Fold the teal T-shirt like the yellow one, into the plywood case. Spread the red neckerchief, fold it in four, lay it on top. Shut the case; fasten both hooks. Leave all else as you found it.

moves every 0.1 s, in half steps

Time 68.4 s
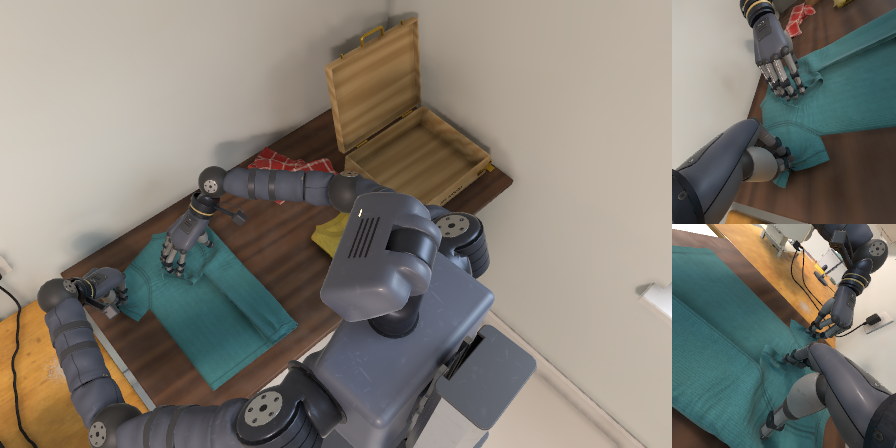C555 R421809443494600500435496424096t515490623i521599626m504604626r487605622l472603603e515755455 L382808412500600499465499406000t512454624i522449626m503447627r487453622l472451609e413759325

L498500496
R502500501
hold
hold
R497496498506498495500t500506501i500501499m500496500r500496500l500497502
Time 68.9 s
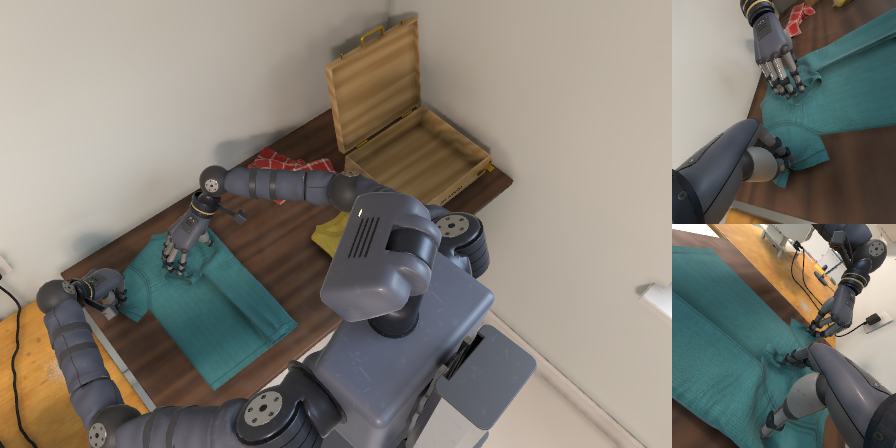C555 R421809443494600500435496424096t515490623i521599626m504604626r487605622l472603603e515755456 L382808412500600499465499406000t512454624i522449626m503447627r487453622l472451609e412759324

R492492494514498488500t500514501i500493499m500489500r500488500l500491505
R490490490515498486500m500489500
R491490492512498486500i500494499m500489500r500489500l500492504
R491492492511498488500i500492499m500488500r500488500l500492503
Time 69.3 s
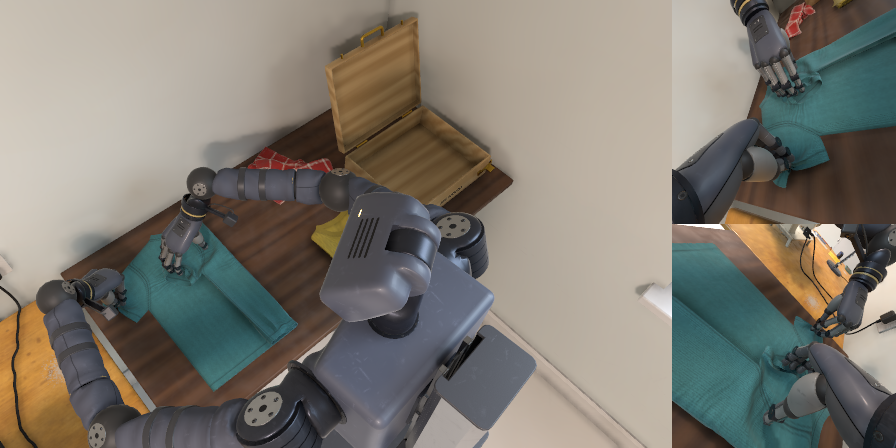C555 R420807442504600509436509423073t515505626i521592626m504593626r487593622l472594607e509750453 L382808412500600499465499406000t512454624i522449626m503447627r487453622l472451609e412759324

R493494493510498490500t500502498i500489500m500488500r500488500l501489502
R492496494508498491500t500509500i500489500m500488500r500488500l500488501
R495498494506498495500t500511500i500488500m500488500r500488500
R495500494505498496500t500511500i500488500m500488500r500488500
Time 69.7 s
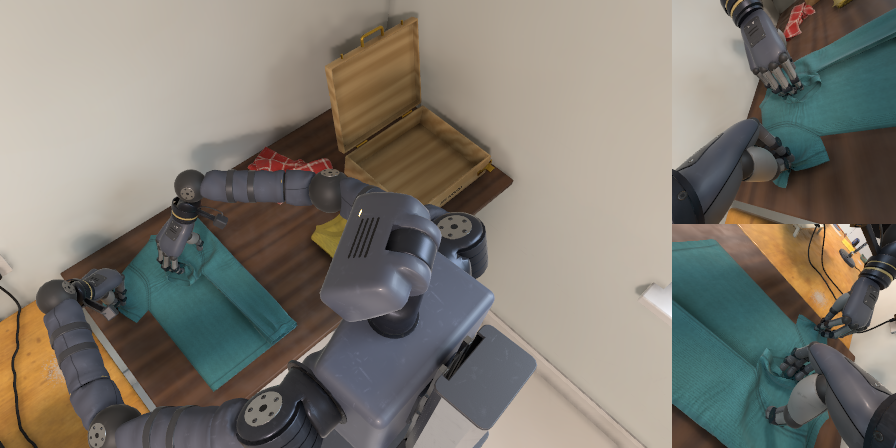C555 R419806441510598515438518423052t515511625i521579626m504578626r487578622l473579611e504747450 L382808412500600499465499406000t512454624i522449626m503447627r487453622l472451609e412759324

R495500494504498498500t500509500i500487500m500488500r500488500l500494499
R495500494504498498500t500510500i500494500m500494500r500494500l500491499
R495500494504498498500t500511500i500495500m500495500r500496500l500490500
R495500494502498497500t500507499i500494499m500496499r500493500l500489500
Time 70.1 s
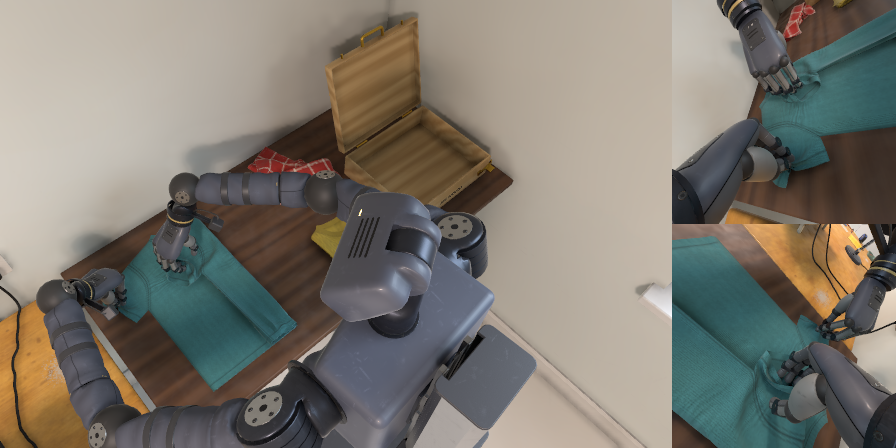C555 R417806440512598519440522423029t515523625i521568626m504567626r487567622l472570609e502746448 L382808412500600499465499406000t512454624i522449626m503447627r487453622l472451609e412759324

R496500495502498497500t502521494i500485496m500491497r500491500l500490500
R496500495t500504499i500497499m500498499r500498500l500498500
R496500495503498500500t500498501i500504501m500502501r500504500l500504500
R496500495t499492503
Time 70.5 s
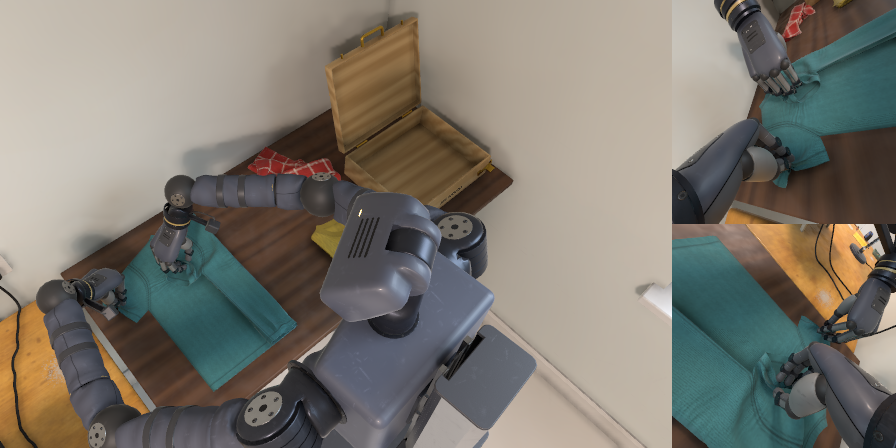C555 R417806439513597520442524423014t515533623i521561624m504563624r487562622l472565609e500745446 L382808412500600499465499406000t512454624i522449626m503447627r487453622l472451609e412759324

R496500495m500503501e491488499
R496500495e494486501
R498500496e494490501
R498502496499498502500
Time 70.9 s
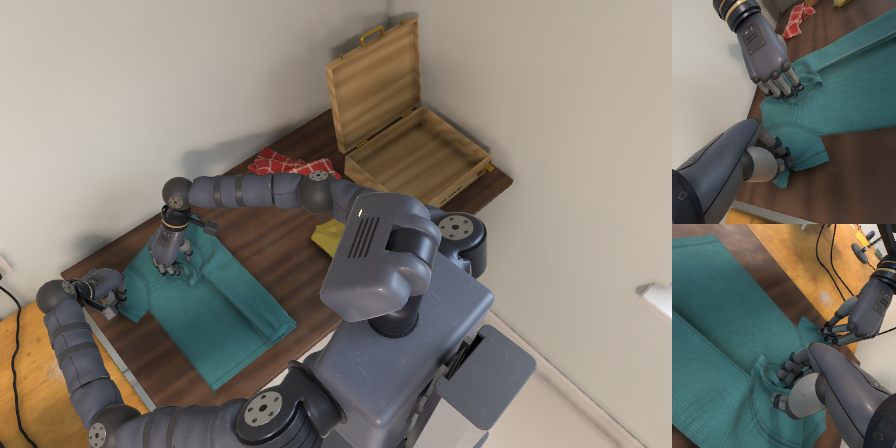C555 R416806438513597521442525423022t515528625i521565625m504565625r487566622l472568610e499743445 L382808412500600499465499406000t512454624i522449626m503447627r487453622l472451609e412759324

R498502499497498505500
R500502497494500505500
R501502498493500507500
R501504498492500509500
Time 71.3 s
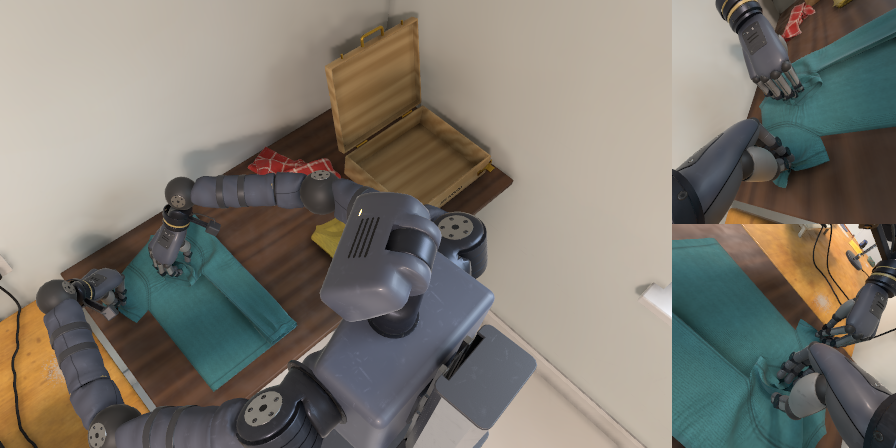C555 R415807437509598517441519421022t515528625i521565625m504565625r487566622l472568610e500745447 L382808412500600499465499406000t512454624i522449626m503447627r487453622l472451609e412759324

R501504498492500509500
R500502497495500507500
R500502500
hold
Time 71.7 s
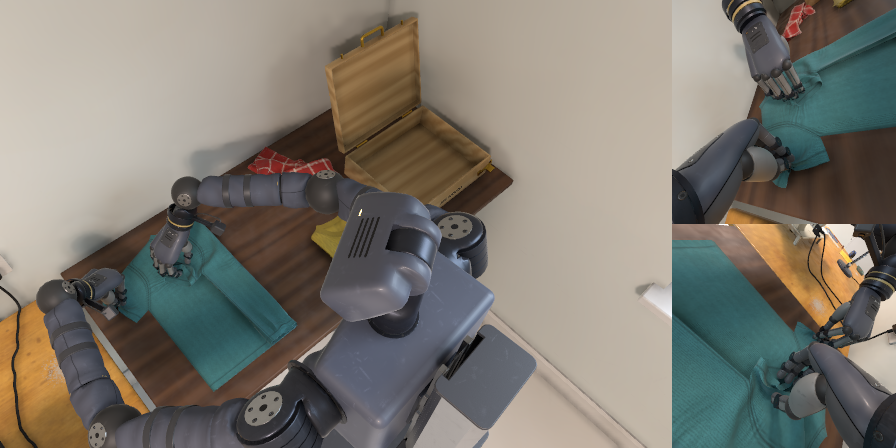C555 R415807437504599513441513421022t515528625i521565625m504565625r487566622l472568610e503747448 L382808412500600499465499406000t512454624i522449626m503447627r487453622l472451609e412759324

hold
hold
R502500501499500502500t500506500i500496500m500495500r500495500l501495500
R505500503495502504500i500495500r500494500l501494500
R504500505495502504500t500506500i500494500m500495500r500494499l500494500
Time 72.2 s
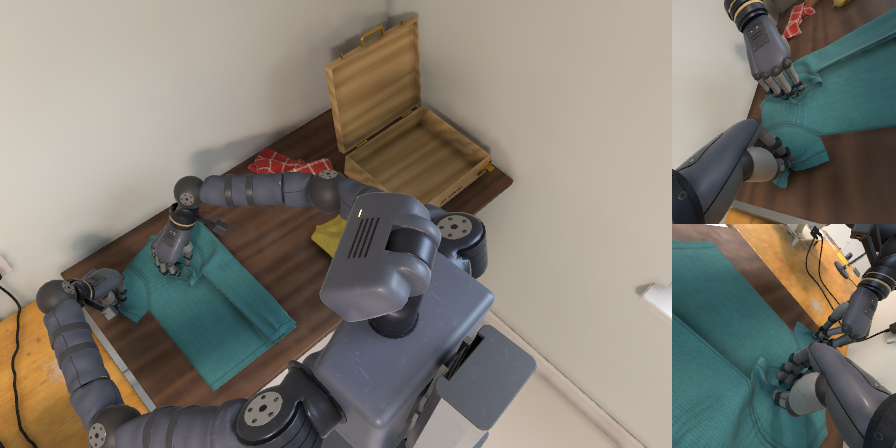C555 R416808437503599511440511421013t515533625i521561626m504561626r487561622l473563610e504747449 L382808412500600499465499406000t512454624i522449626m503447627r487453622l472451609e412759324

R504500505497502505500t500505500i500494500m500494500r500494499l500494500
R505500503497502505500t500505500i500494500m500494500r500494500l500494500
R505500503497502505500t500505500i500494500m500494500l500494500
R504500505495502504500t500505500i500494500m500494500r500495500l500494500
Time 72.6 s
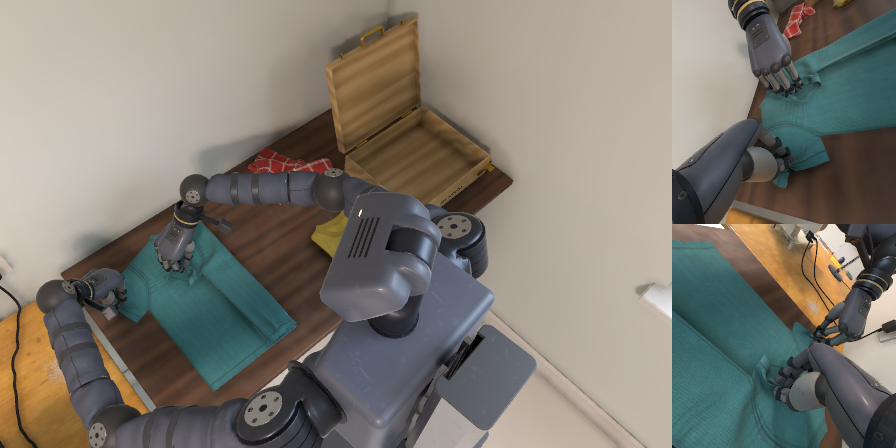C555 R416808438499600509438506422002t515538625i521555626m504555626r487555622l472556610e507749452 L382808412500600499465499406000t512454624i522449626m503447627r487453622l472451609e412759324

R504500505495502504500t500506500i500494500m500494500r500494500l500494500
R503500502t500508499i500493498m500494499r500494500l500494500
Ri500493498m500494499r501495500
Rt501512496i499492497m500496498
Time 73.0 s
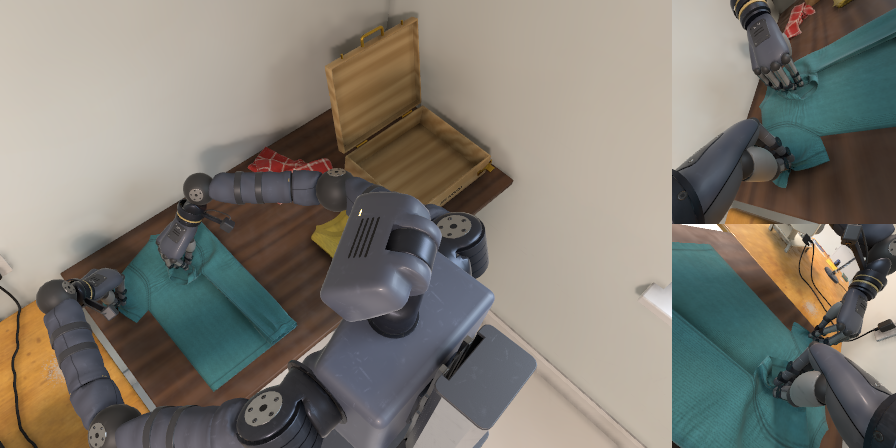C555 R417808438498600507438504422000t515538626i522551626m504549626r487548622l472549610e508750452 L382808412500600499465499406000t512454624i522449626m503447627r487453622l472451609e412759324

Rt503528489i498485494m501493496
Rt505540479i497478489m501490494
Rt505543476i497475488m501489494
hold
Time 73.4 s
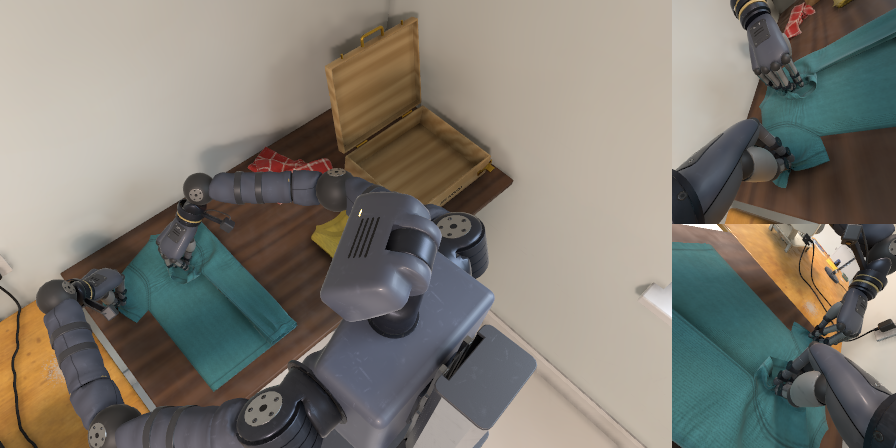C555 R417808438498600507438504422000t514542625i522552626m502549625r488547622l472549610e508750452 L382808412500600499465499406000t512454624i522449626m503447627r487453622l472451609e412759324

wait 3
Rt507539478
hold
hold
R502494501503502500500
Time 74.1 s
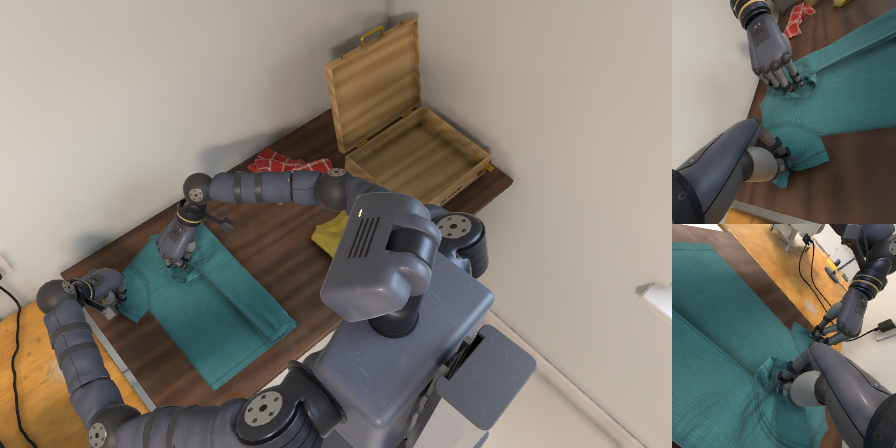C555 R417808438498600507438504422000t513544624i521551626m502550626r488547622l472549610e508750452 L382808412500600499465499406000t512454624i522449626m503447627r487453622l472451609e412759324

R504486505504502498500
R505482506505502496500
R508480506507504497500
R510480507507504497500
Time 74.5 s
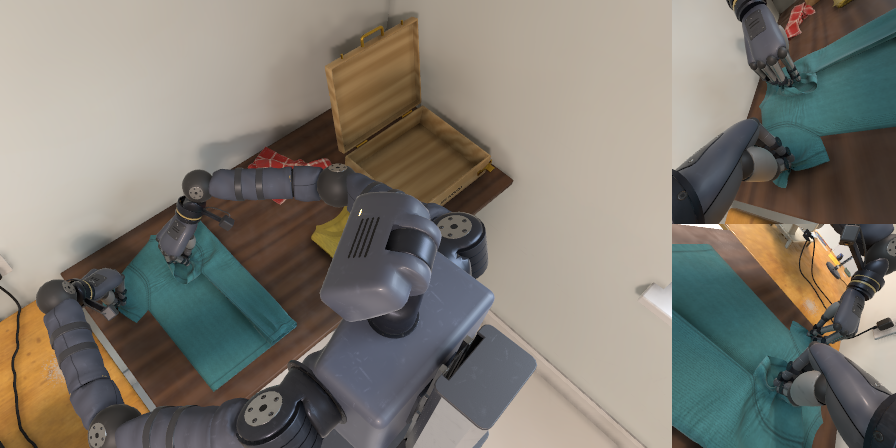C555 R418804440500599511436509424000t513545624i521550626m501551626r488547622l472549610e509748455 L382808412500600499465499406000t512454624i522449626m503447627r487453622l472451609e412759324

R510478510505504496500
R512478511
R514480512504502498500
R516480516505504496500
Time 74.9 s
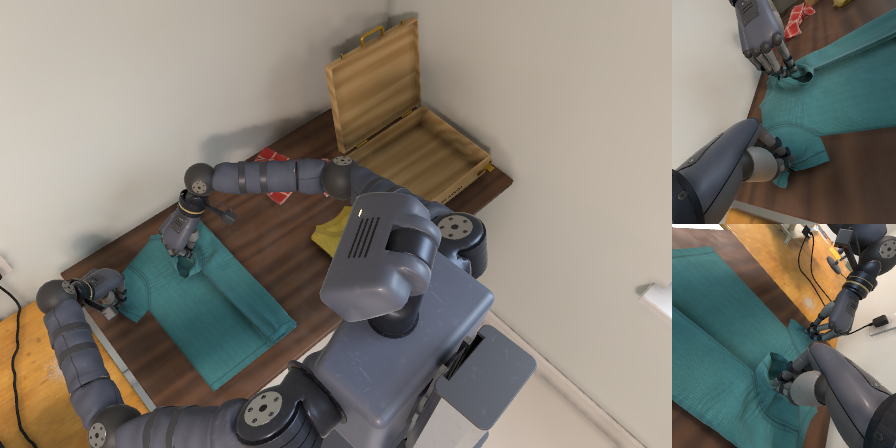C555 R421799442502599515435513425000t513546624i521550625m501551626r488547622l472549610e511745458 L382808412500600499465499406000t512454624i522449626m503447627r487453622l472451609e412759324

R517478517503504495500
R520478516502504497500
R521480519502504497500
R522484520502502497500
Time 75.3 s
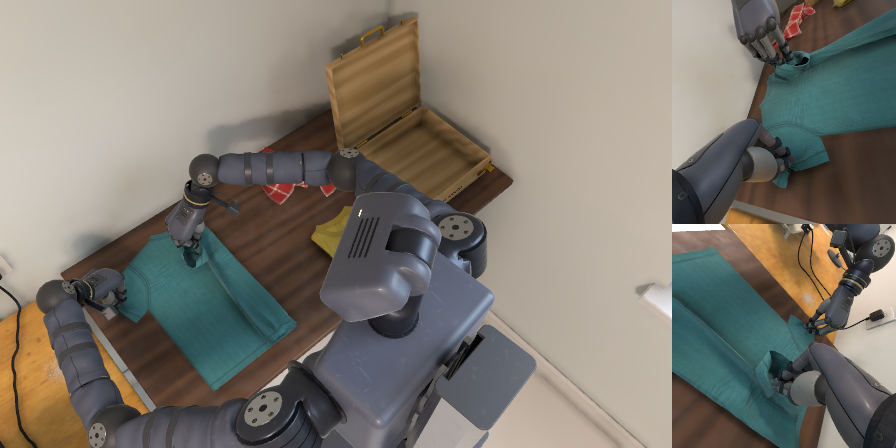C555 R425795446506598517433516428000t513546624i521550626m501551626r488547622l472549610e515742461 L382808412500600499465499406000t512454624i522449626m503447627r487453622l472451609e412759324

R524486522502502497500
R524488522501504498500
R522490520
R522494520500502500500e523492516
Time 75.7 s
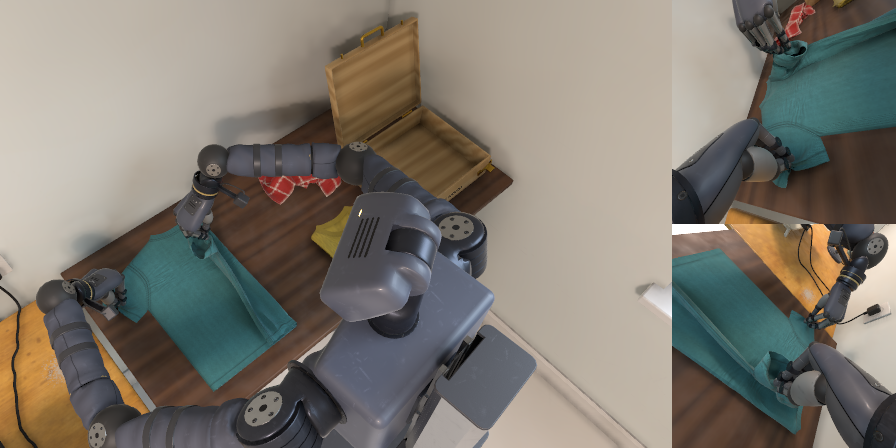C555 R430792451507598518432518429000t513546624i521550625m501551626r488547622l472549610e519741465 L382808412500600499465499406000t512454624i522449626m503447627r487453622l472451609e412759324

R522496520500504500500
R522496520
R522496520500502500500
R521496519502502501500
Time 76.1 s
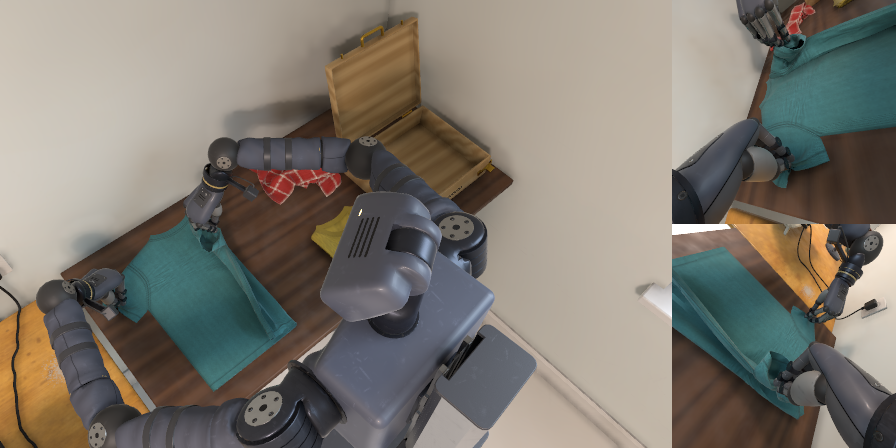C555 R435791456507598518430518431000t513546624i521550625m501551626r488547622l472549610e525740468 L382808412500600499465499406000t512454624i522449626m503447627r487453622l472451609e413759324

R520498516500504500500
R520498516500504500500
R519498515
R515498513
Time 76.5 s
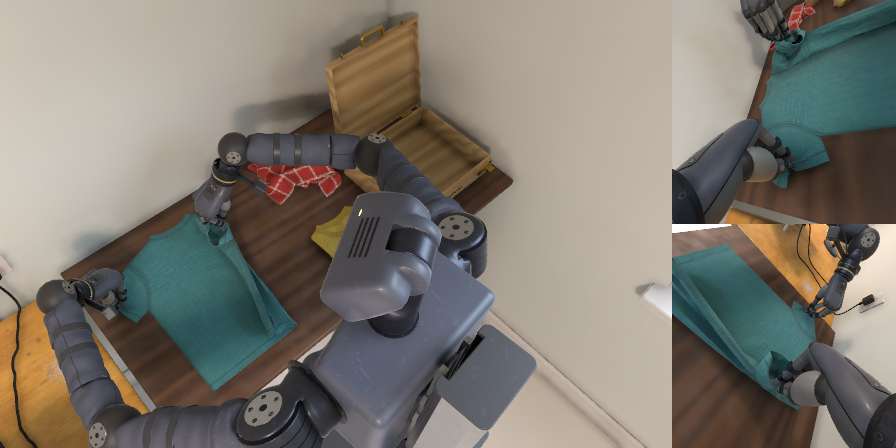C555 R439791459507598518428518432000t513546624i521550625m501551626r488547622l472549610e529740470 L382808412500600499465499406000t512454624i522449626m503447627r487453622l472451609e413759324

R512500511500502500500
R507500507
hold
hold
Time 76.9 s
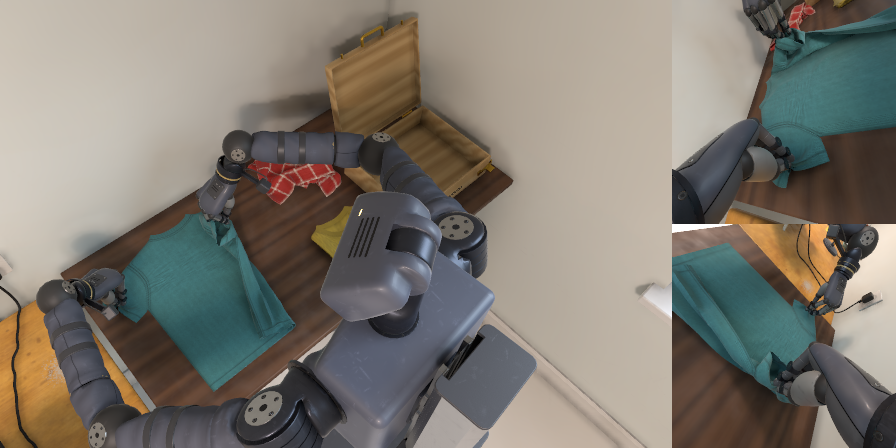C555 R441791461508598518428518433000t513546624i521550625m501551626r488547622l472549610e531741471 L382808412500600499465499406000t512454624i522449626m503447627r487453622l472451609e413759324

hold
hold
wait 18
R495500494
R486500488501498498500
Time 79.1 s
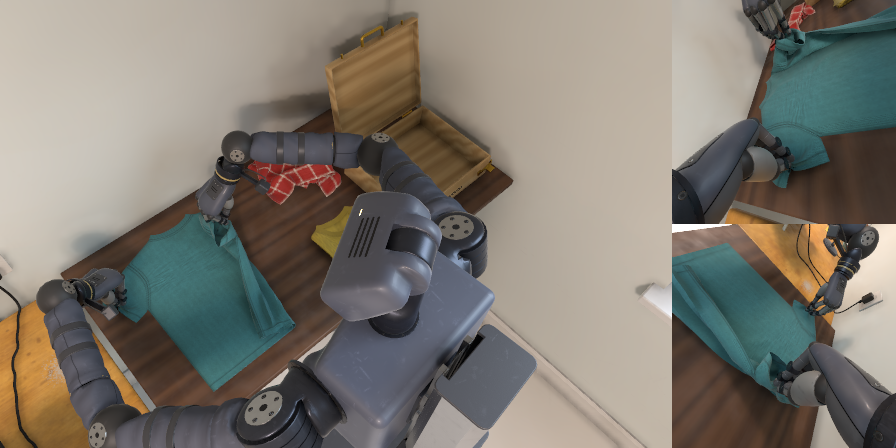C555 R440791460508598518428518433000t513546624i521550625m501551626r488547622l472549610e531741471 L382808412500600499465499406000t512454624i522449626m503447627r487453622l472451609e413759324

R481502482503496495500
R478502480503496495500
R476504478503496495500
R478508480503496495500
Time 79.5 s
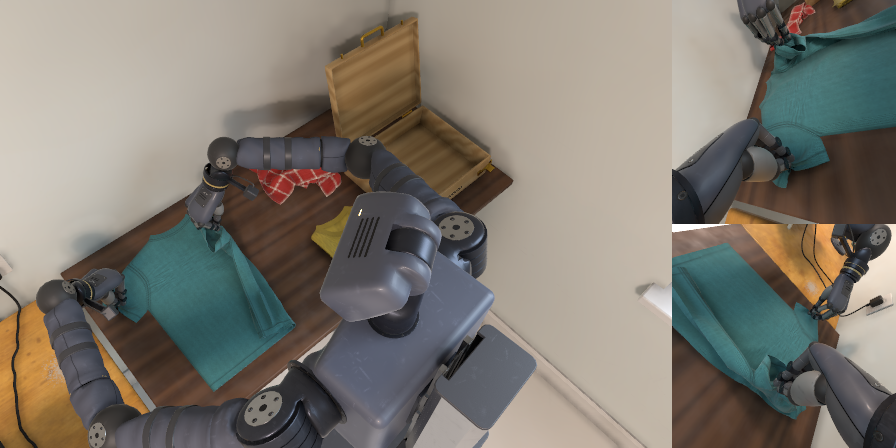C555 R435792456511597521431523431000t513546624i521550625m501551626r488547622l472549610e524740468 L382808412500600499465499406000t512454624i522449626m503447627r487453622l472451609e413759324

R479510478505496493500m504487493
R477510477506496495500
R476510476506496495500e465490480
R477512477505494493500
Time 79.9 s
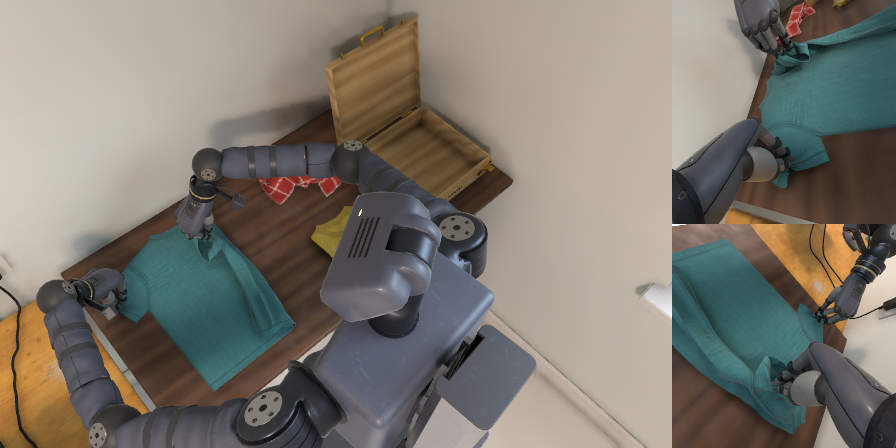C555 R430794451515596525435529430000t513546624i521550625m501551626r488547622l472549610e516739463 L382808412500600499465499406000t512454624i522449626m503447627r487453622l472451609e412759324

R478514480505494493500
R480520479507494493500
R480520479507496493500
R481522482507496493500
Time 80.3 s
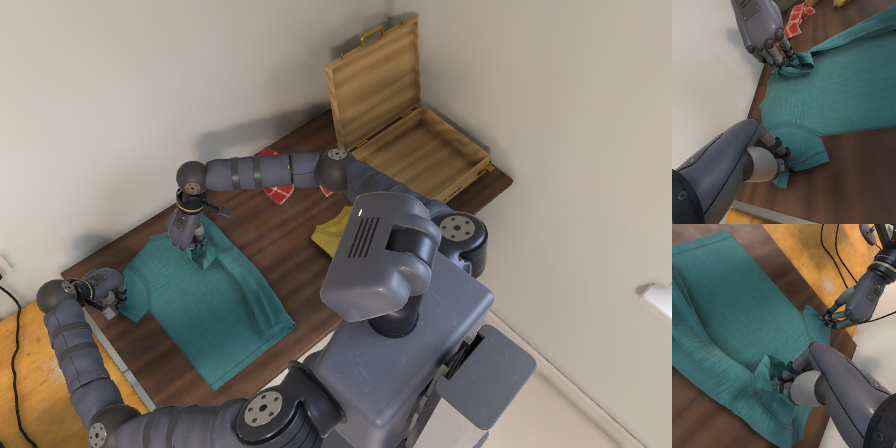C555 R426798447519594530439535429000t513546624i521550625m501551626r488547622l472549610e508739457 L382808412500600499465499406000t512454624i522449626m503447627r487453622l472451609e412759324

R484524484506494495500
R489522485506494495500
R491520489506496495500
R491518492505498496500
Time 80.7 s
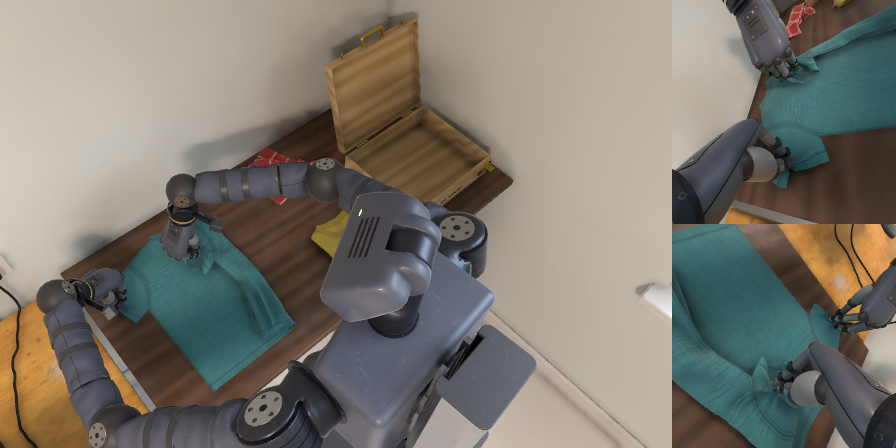C555 R423803444522591535443541429000t513546624i521550625m501551626r488547622l472549610e502740451 L382808412500600499465499406000t512454624i522449626m503447627r487453622l472451609e412759324

R495510494
hold
R500498500500498500500
hold
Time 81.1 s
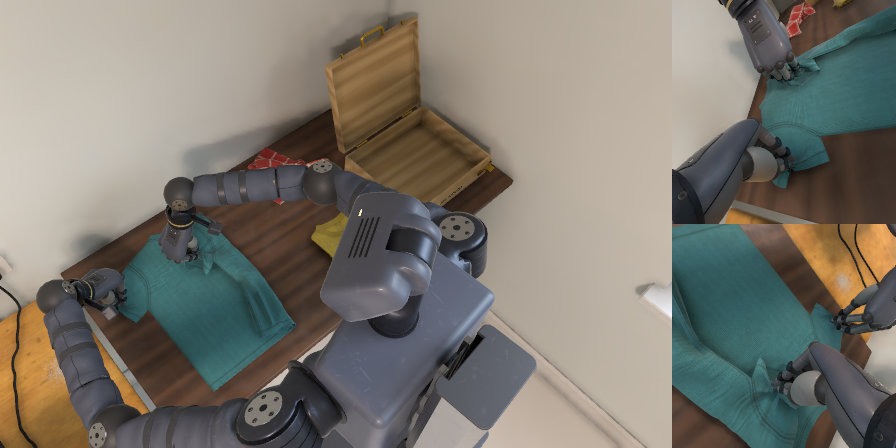C555 R423804444522591536444542428000t513546624i521550625m501551626r488547622l472549610e501740449 L382808412500600499465499406000t512454624i522449626m503447627r487453622l472451609e412759324

hold
hold
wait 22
R500500497499500502500t507531482i498481491m504489494r499502500l500502500
R498498496498500503500t505512493i499495497m503499497r499509501l499506500
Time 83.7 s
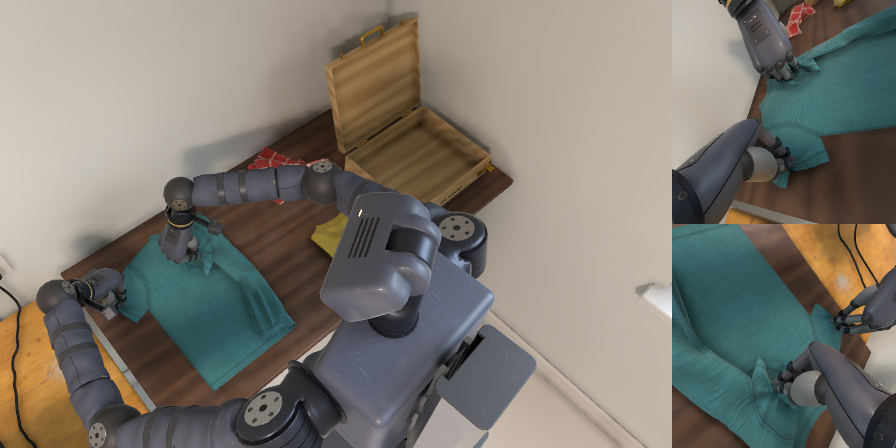C555 R423804443522591536444541428000t513546624i521550625m502552627r488547622l472549610e501740450 L382808412500600499465499406000t512454624i522449626m503447627r487453622l472451609e412759324

R495498497497500505500t503489500i500510501m501511500r500514500l499516500
R495498497495500504500t502480501i500516501m500515500r500515500l500519500
R496498495496500502500t502478502i499518500m501514499r501510499l501513500
R496498495498500503500t501485501i500511499m501507499r500508500l501507499
